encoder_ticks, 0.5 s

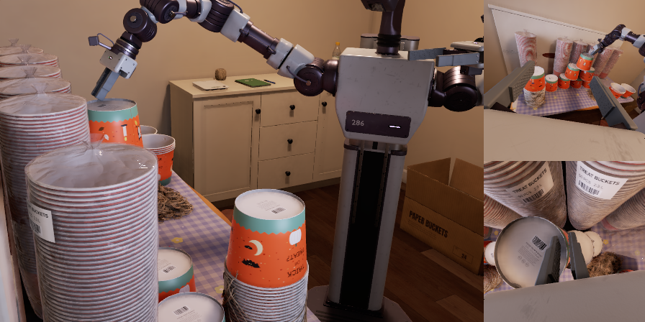R joints -7 121 2 75 -62 11 -57, 466 -715 1135, 43 -39 -82, -59 -81 7, 16. L joints 155 75 -121 144 -12 2 -59, 392 88 1291, 47 -88 -7, -88 -47 -5, 104. Torso joints 668. Camera 1523 16 1444, -89 -27 -36, -30 95 3
1966,3430,2073,2896,1343,2173,1398,16,3806,2900,674,3686,1911,2071,1381,104,668

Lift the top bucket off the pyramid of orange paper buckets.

1959,3427,2072,2900,1346,2168,1400,16,3805,2899,674,3685,1912,2070,1381,104,668
